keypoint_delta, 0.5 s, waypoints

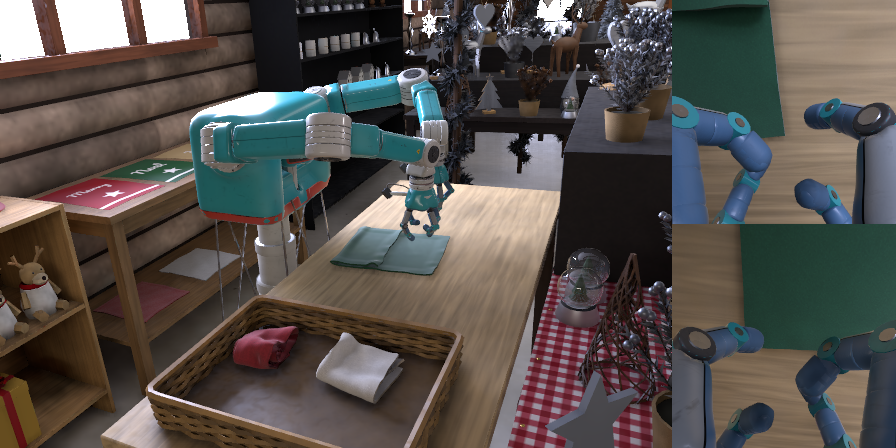R 181 551 1313, -1 100 0, 89 1 45, 37, tips 0 -28 121, 19 0 91, 0 23 123, -19 0 91. L 243 553 1523, -2 100 1, -32 -1 95, 37, tips 0 27 121, 19 0 91, 0 -23 123, -19 0 91. Base. Camera 1445, -2 36 93, 100 7 0

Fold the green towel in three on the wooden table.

R504502491522500482470500522t500500500i500500500m500500500r500500500 L508502489528501499464499505t500500500i500500500m500500500r500500500 B500500500
